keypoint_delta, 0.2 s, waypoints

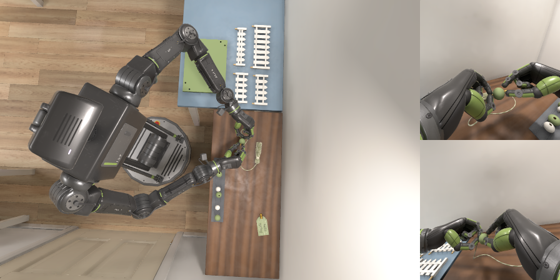R 141 1133 98, 46 45 77, 87 -39 -29, 0, tips 15 36 125, 16 58 126, 6 43 75, -9 40 66, -21 39 59. L 165 1159 133, 3 65 -76, -91 33 24, 0, tips 17 -38 107, 19 -52 109, 7 -45 63, -10 -43 56, -22 -41 51. Base. Camera 1263, 0 99 11, 100 0 0

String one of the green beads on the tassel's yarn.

R500514498503485506503485505t500503499i501494500m500500499r500499499l499500500 L500500500t502491495i502510493m500501500r500501501l501501500 B500500500
